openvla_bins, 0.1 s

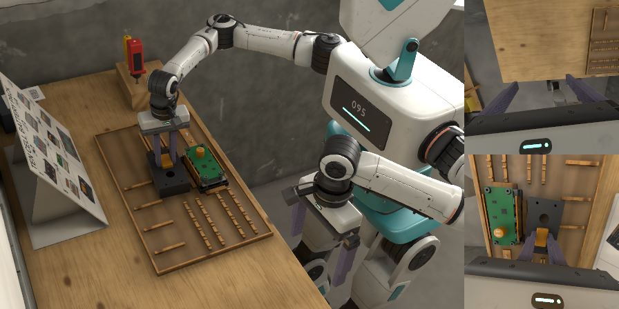R -186 14 1598, -5 74 67, -94 20 -29, 29. L 167 196 1126, -5 74 67, -50 -60 62, 128. Base. Camera 1154, 5 -74 -67

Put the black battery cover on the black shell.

129 119 119 128 132 132 47 128 128 128 128 128 128 255 128 128 128
